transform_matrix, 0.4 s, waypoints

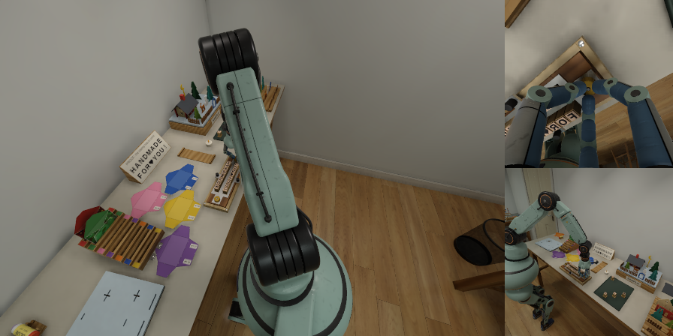R 249 -441 54, 0 0 -100, -93 -37 0, 10, tips 0 -12 145, 12 6 145, -12 6 145. Base. Head -73 51. Camera -6 136 728, 18 -61 -77, -96 -29 0
matrix: 0.371 -0.929 -0.001 0.249 -0.929 -0.371 -0.003 -0.441 0.002 0.002 -1.000 0.054; gripper: 0.010; thumb: 0.000 -0.012 0.145; index: 0.012 0.006 0.145; middle: -0.012 0.006 0.145
base: 0.000 0.000 0.000
head: -1.279 0.882

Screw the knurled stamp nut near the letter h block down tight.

matrix: 0.942 -0.336 0.003 0.248 -0.336 -0.942 -0.004 -0.441 0.005 0.003 -1.000 0.055; gripper: 0.027; thumb: 0.000 -0.021 0.146; index: 0.018 0.011 0.147; middle: -0.019 0.011 0.147
head: -1.277 0.882
